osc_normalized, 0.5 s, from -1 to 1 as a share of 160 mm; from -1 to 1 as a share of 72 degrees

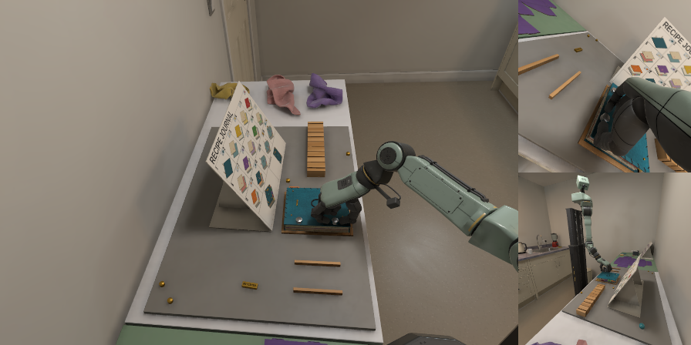R 428 -265 46, 4 -1 -100, 100 3 4, 12, tips 22 35 129, 23 78 130, 8 52 89, -13 49 80. Base. Camera 499 372 817, 15 -73 -67, -99 -12 -8

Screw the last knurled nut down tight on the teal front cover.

[0.012, 0.016, -0.003, -0.004, 0.003, 0.669, 0.80, 0.000, 0.000, 0.000, 0.000, 0.000, 0.000, 0.000, 0.000, 0.000, 0.000, 0.000, 0.000, 0.000, 0.000, 0.000]
